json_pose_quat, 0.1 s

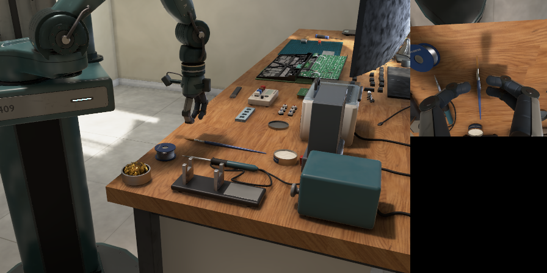R 131 389 60, 0 0 -100, -71 71 0, 21, tips 0 -18 108, 10 17 109, -10 17 109. Camera 1046 40 446, -85 35 -40, 39 92 -1
{"arm": {"position": [0.131, 0.389, 0.060], "rotation": [0.002, -0.383, 0.924, 0.001], "gripper": 0.021, "thumb": [0.000, -0.018, 0.108], "index": [0.010, 0.017, 0.109], "middle": [-0.010, 0.017, 0.109]}}

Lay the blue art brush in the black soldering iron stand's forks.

{"arm": {"position": [0.133, 0.391, 0.053], "thumb": [0.000, -0.019, 0.108], "index": [0.010, 0.018, 0.109], "middle": [-0.010, 0.018, 0.109]}}
